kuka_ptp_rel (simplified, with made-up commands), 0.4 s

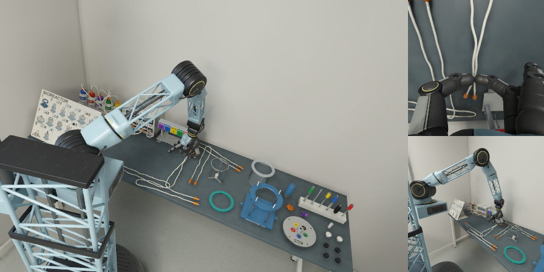R joints 45 60 19 96 -27 30 -88, 647 -342 847, 1 6 -100, 21 98 6, 0, tips 0 -16 159, 30 109 170, 0 6 162, -30 110 169. Torso joints 649. Base. Camera -588 -432 2015, 78 1 -62, 15 -97 17

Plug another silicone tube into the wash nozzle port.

PTP_REL {A1 0.43, A2 -3.02, A3 1.06, A4 2.66, A5 -0.23, A6 0.51, A7 -1.00}
SET_thumb({thumb_x 0.0, thumb_y 1.2, thumb_z -0.7})
SET_index({index_x 0.0, index_y -2.1, index_z 1.1})
SET_middle({middle_x 0.0, middle_y -1.1, middle_z -1.5})
SET_ring({ring_x 0.0, ring_y -6.4, ring_z 3.9})
